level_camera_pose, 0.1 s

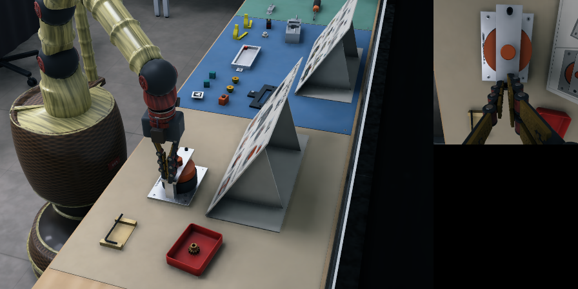R -140 842 1006, 0 100 1, 97 0 -23, 6. Base. Camera 933, -1 60 80, 100 2 0
R465710502500600501597500477006 B500500500

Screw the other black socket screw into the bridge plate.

R465710502500600501570500429004
